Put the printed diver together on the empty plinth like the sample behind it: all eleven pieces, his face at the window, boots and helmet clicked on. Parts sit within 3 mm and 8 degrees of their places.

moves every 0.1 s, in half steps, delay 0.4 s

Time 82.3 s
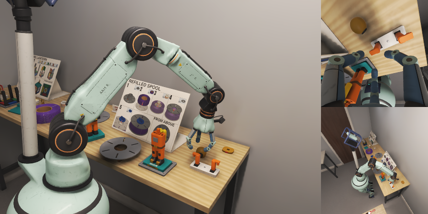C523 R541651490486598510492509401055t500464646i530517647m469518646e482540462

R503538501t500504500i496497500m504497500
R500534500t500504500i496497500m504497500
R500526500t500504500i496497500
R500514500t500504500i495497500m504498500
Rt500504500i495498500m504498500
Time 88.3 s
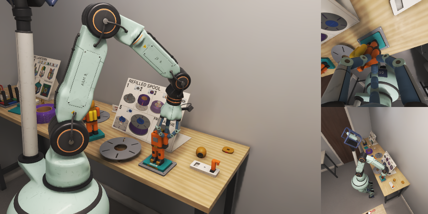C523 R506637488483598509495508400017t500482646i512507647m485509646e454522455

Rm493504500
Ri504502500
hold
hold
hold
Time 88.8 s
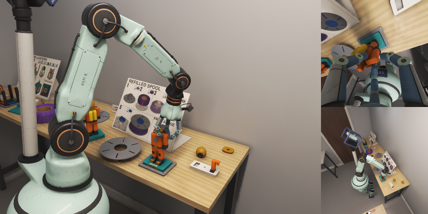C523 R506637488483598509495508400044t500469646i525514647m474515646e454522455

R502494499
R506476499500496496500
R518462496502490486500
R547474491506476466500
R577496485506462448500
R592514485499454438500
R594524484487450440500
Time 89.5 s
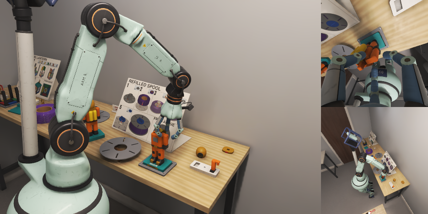C523 R507633488486599509498509400047t500468646i527515647m473516646e451521453

R597532485470446450500
R603536488455442466500
R608544490446442488500
R603548488444450507500
R582554490453462513500
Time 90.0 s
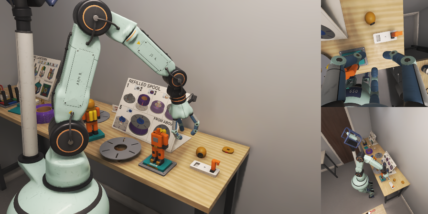C523 R530635483528596508538497408047t500468646i527515647m473516646e452521453

R554554492468472511500
R524538495483486506500
R508520498
R500510500
hold
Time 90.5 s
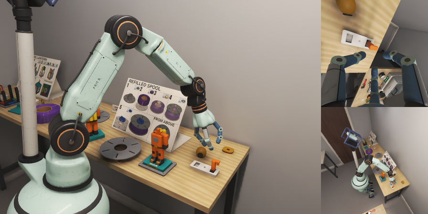C523 R556649480531593481575463446047t500468646i527515647m473516646e475535464

hold
R500502500i499500500
R499516503500498500500t500504500i496498500m504498500
R497532504
R499542503500498500500i496498500
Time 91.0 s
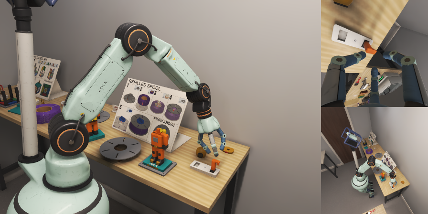C523 R557652480531593479577462448047t500468646i527515647m473516646e477537466

R500542500t500504500i496498500m504498500
R500534500t500504500i496498500m504498500
R498526501i496497500m504498500
R498514501t500504500i496497500m504498500
Rt500504500i496497500m504497500
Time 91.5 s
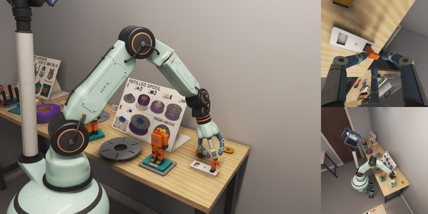C523 R557660480531593479577462449038t500473646i523513647m477513646e480541467

Ri496498500
Rt500504500i496498500m504497500
Rt500504500i495498500m504498500
Ri495498500m504498500
Rt500504501i499500500m500501500
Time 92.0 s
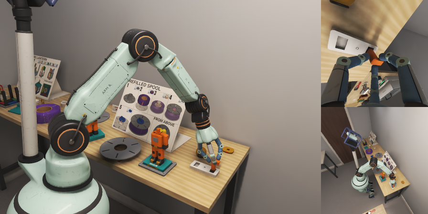C523 R556663480532593479577462449025t500479646i517510647m483510646e482542468

Rt500504500i500500499
Rt500500499i497498499m502499499
Rt500502498i492495496m508495496
Rt500504497i488493494m512492494
Ri489495495m511494495
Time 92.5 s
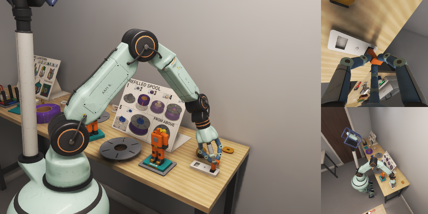C523 R556663480532593479577462449020t500484647i515509647m484510647e482542468

Rt500506498i490496496m510496496
hold
hold
R500480500t500505498
R496458502
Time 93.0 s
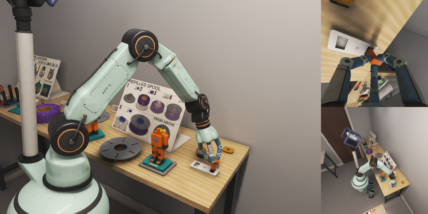C523 R556663480532593479577462449017t500483646i514507647m485508646e482542468

R481442511503498496500
R459434522503498492500
R436428533506500488500
R421422540510500484500
R416422542512500483500
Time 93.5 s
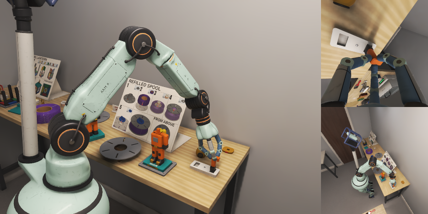C523 R555655481533592480577462449017t500484646i514507647m485508647e477538467

R415424545511500486500
R413428546509500491500
R412432544509500496500
R409436546505498502500
R406442545502498508500i489497496
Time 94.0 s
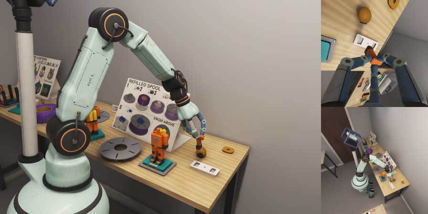C523 R535635492546588488572456446017t500484646i514507647m485508647e453523460

R398456542497500512500
R394474537493500517500
R394502524489500519500
R401528505487500519500
R435550480490500516500
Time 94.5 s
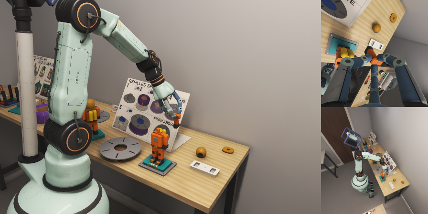C523 R509619503544589491573459445017t500484646i514508647m485508647e437517450

R472562465493500512500
R492558470
R498546486497500504500
R498526496
hold
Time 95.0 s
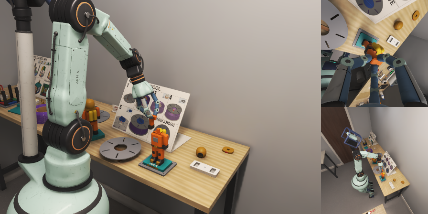C523 R489627502532593483578464449017t500484646i513508647m485508647e436517450

hold
hold
R502502499
R503506496501498502500
R502508495502496504500
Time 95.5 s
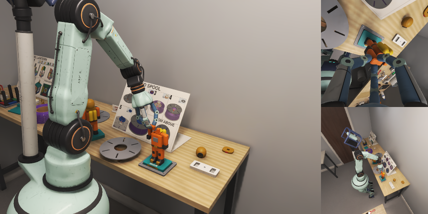C523 R488633500531593482579464449017t500484646i513508647m485508647e438518453

R502508495502494504500
R502508495501494502500
R503508496501496502500
R502510499
R502510499
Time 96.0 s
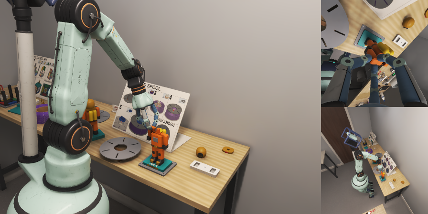C523 R489634499530594484581466451017t500484646i513508647m485508647e438518453

R500510500
R500510500
R500510500i490496495m511497496
R500500500
hold
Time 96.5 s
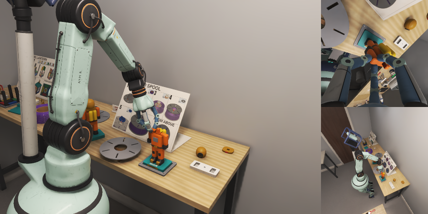C523 R489637498529594485582467452017t500484646i513508647m485508647e438518454

hold
hold
hold
hold
Rt500504498i490497495m509497496
Rt500502499i496498498m504499498
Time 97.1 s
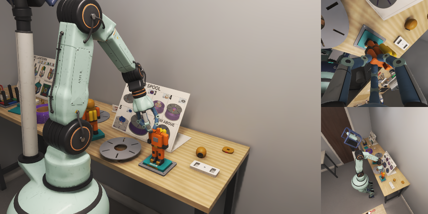C523 R489637499529594484582467452017t500484646i514508647m485509647e439518454

Rt500499500i501500500m499500500
Rt500497500i502501500m498501500
Rt500495500i504502500m496502500
Rt500487500i513508499m489507500
Rt500477500i521513499m478513499
Rt500481501i518511500m483510500
Ri511506500
Rm497502500
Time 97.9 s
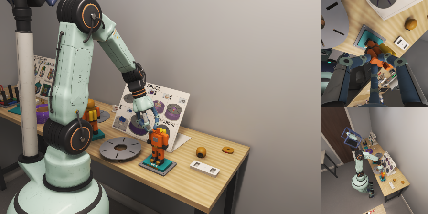C523 R489637499529594484582467452027t500478646i518510647m481511647e439518454

Rt500499500i502501500
hold
R500498500
R503482501502498499500i501501499
R510462502i500501500
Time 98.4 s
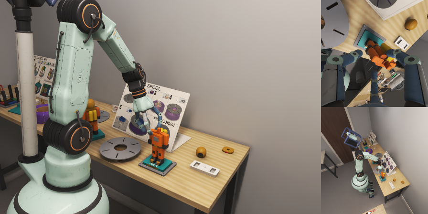C523 R489637499529594485582467453065t500459647i535520647m464520647e439518454

R538456506505496497500
R575462517512492492500i499500500
R605478525517488485500
R622490528522484481500
R627502528521482479500
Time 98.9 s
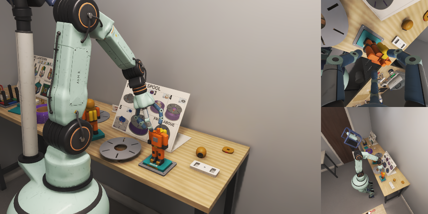C523 R493631499530594487582467453066t500459647i536521647m464520647e437517451

R629512529517480481500
R630524531511478486500
R628534532504476494500
R627544530495476504500
R625552529488478512500
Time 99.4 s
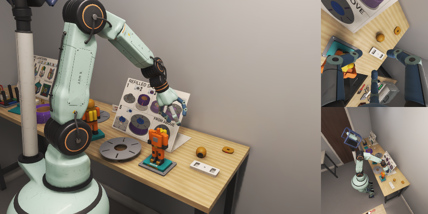C523 R524629507544589508583463459066t500459647i535521647m464520647e446520456

R623562530484478523500
R620570529482478533500
R603568526484482532500
R581560521488486526500
R569552518491490522500
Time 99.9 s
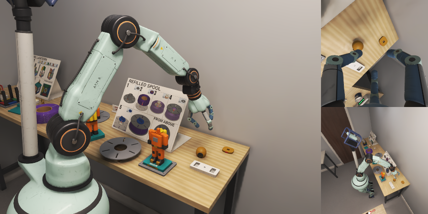C523 R558641516534593512593469480066t500459647i535521647m464520647e474537470

R559554516493492519500
R548558513496492515500
R528546507
R511526504
R503506501
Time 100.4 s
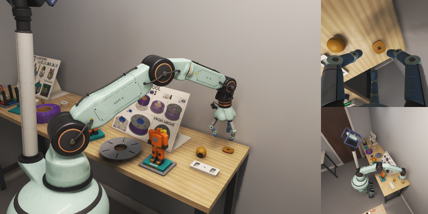C523 R579658521507600503600493495066t500459647i535521647m464520647e500575479

R500504500500500500500
hold
hold
hold
hold
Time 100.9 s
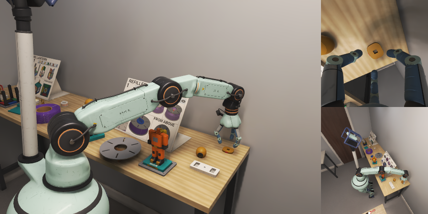C523 R583664522503600502600497497066t500459647i535521647m464520647e505588480

R502514504
R503532507499502498500
R503540505
R501540502
R500532500
R500526500
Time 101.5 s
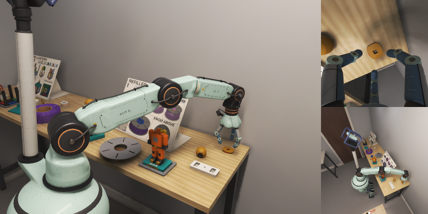C523 R583667522504600502600497497066t500459647i535521647m464520647e505591481

hold
R500504500
hold
hold
R501500497t500505500i496497500m504498500
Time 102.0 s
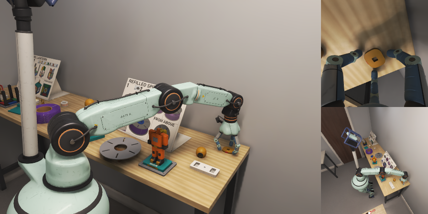C523 R583675523504600502600496496066t500459647i535521647m464520647e506595481

hold
Rt500505500i496497500m504498500
Rt500505500i496498500m504497500
Rt500505500i496498500m504497500
Rt500505500i496498500m504497500
Rt500505500i496498500m505498500
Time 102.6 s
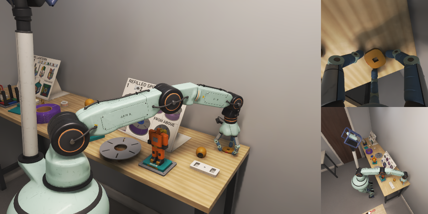C523 R583675522504600502600496496058t500464647i532518647m468519647e506595481

Rt500502499i498499499m503499499
Rt500505498i494496498m507496498
R500502500t500507498i491495497m509494497
hold
Rt500506498
hold
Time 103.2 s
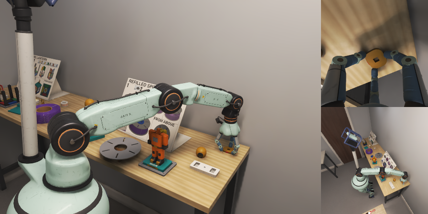C523 R583675522504600502600496496050t500468647i529517647m471517647e506595481

hold
R497480499
R492458497
R469444490503500496500t500506499i493496498m507496498
R444438480504500494500t500504500i496498499m504498499
R420432472504500494500t500500502i501500502m500500502
R441458479503502496500t500501502i501500503m500500503
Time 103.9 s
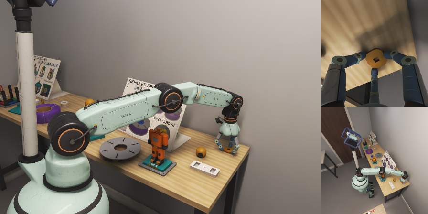C523 R582671522504600502600496496036t500474645i522513645m478512645e505590481

R476488492t500502501i500500502m500500502
Rt500504501i498499501m503498501
Rt500505500i496498500m505498500
Rt500505500i496498500m505498500
Rt500505500i496498500m505497500
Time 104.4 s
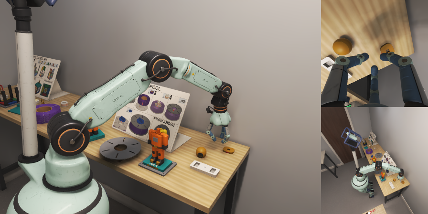C523 R569659518510599505599491495032t500476646i521512646m480512646e494561477

R500500500t500505500i496498500m505497500
Rt500505500i496498500m505497500
Rt500505500i496498500m505497500
Rt500505500i496497500m505497500
Rt500505500i496497500m505497500
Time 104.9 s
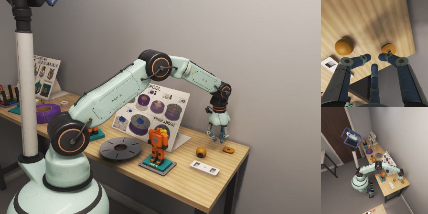C523 R569659518509599505600491495019t500483647i516509646m485509647e494561477

Rt500505500i496497500m505497500
Rt500503500i498499500m503498500
R510500502t500485500i510506500m487507499
R524502508499498503500t500473500i521513500m476513499
R540506514497496504500t500469499i525515500m473516499
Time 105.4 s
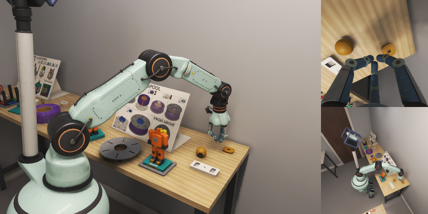C523 R569659518509600505600492495005t500491647i511506647m492505647e494561477

R552508517496496506500
R552512517496496506500
R545518516496496506500t500497500
R529520510
R511518504m499500500
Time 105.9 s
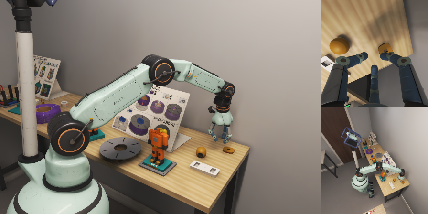C523 R576660520506600504600494497052t500465647i529517647m472516647e500574479

R503510501
R500506500
hold
hold
R501518502
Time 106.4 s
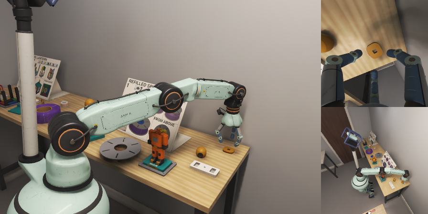C523 R584664522502600502600498499066t500459646i536521647m465520646e506594481

R501536502
R501544502
R501542502500498500500
R500536500
R500526500
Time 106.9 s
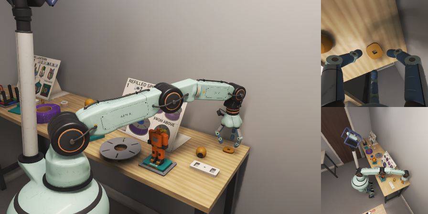C523 R584667523503600502600497499066t500459646i536521647m465520646e506596481

R500514500
hold
hold
Rt500504501i496497500m504498500
R500504500
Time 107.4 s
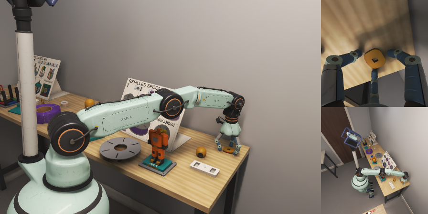C523 R584676523502600502600498500066t500459646i536521647m465520646e507601481

Ri496497500
Rt500505500i495498500m504498500
Rt500506500i495498500m504497500
Ri495498500m504497500
Rt500506500i495497500m504498500
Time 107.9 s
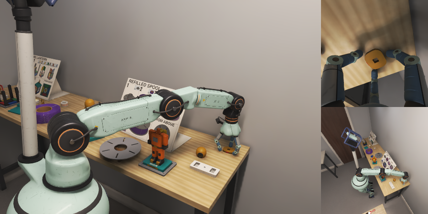C523 R583676523502600502600498500060t500462647i533519647m468519647e506600481

Rt500506500i500500499m500501500
Rt500506500
Rt500504498i495497498m505498498
Rt500506498i489494497m510494497
Rt500508497i486492496m513492496
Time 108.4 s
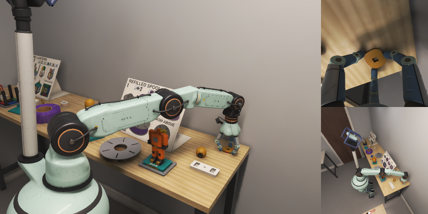C523 R583676523502600502600498500051t500465647i528516647m471516647e506600481

Ri488494497
hold
Rm511495497
R502502499
R499484498
R494464496499500498500
R476450492501500497500
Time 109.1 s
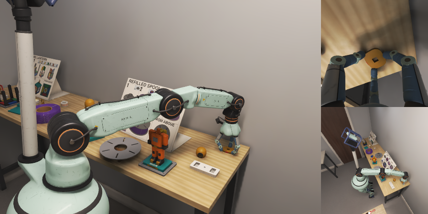C523 R583676523502600502600498500049t500467646i527515646m472515646e506600481

R456446486502502495500t500508498i491494497m510493497
R437442479504502494500
R417440471505502493500i490494496
R404440466505502491500
R393440462505502491500
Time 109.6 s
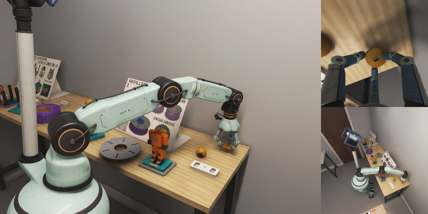C523 R579667521505600502600495499045t500468646i525515646m474516646e502579480

R391442461505502496500
R391442461504502498500
R393444462
R392444463498502505500
R393444462495504509500
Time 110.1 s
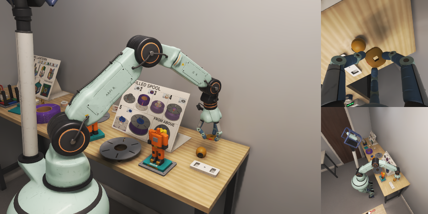C523 R553650512514599508599486497045t500468646i525514646m474515646e480542471

R393442462494504512500
R394444464493502512500
R393446462491502513500
R399456464491502513500
R407470467493502512500
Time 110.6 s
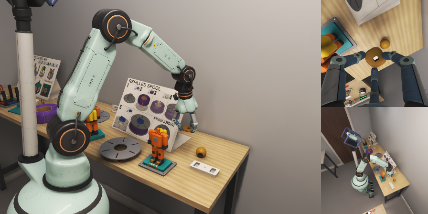C523 R525634502512599507599489494045t500468646i525514646m474515646e456524459

R431492475494502510500
R461516488
R485528496
R497520499
hold
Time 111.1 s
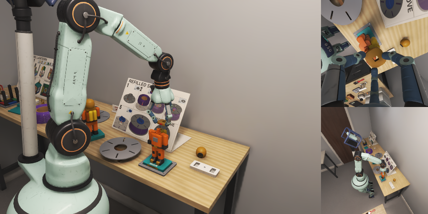C523 R499624493504600501600496493045t500468646i525514646m474515646e437517448

Rm509493496
hold
hold
hold
R497500499506500495500
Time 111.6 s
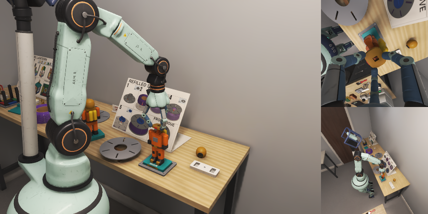C523 R497628492502600500600498493045t500468646i525514646m473515646e438517449

R495502498513502489500
R495504498515502489500
R495506498513502489500
R497508499508500494500
R500508500i489495495m509493497
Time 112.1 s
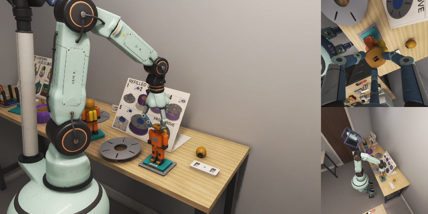C523 R497628492506600505600494492045t500468646i525514646m473515646e436516447

R501510502
R500514500
R500498500
hold
hold
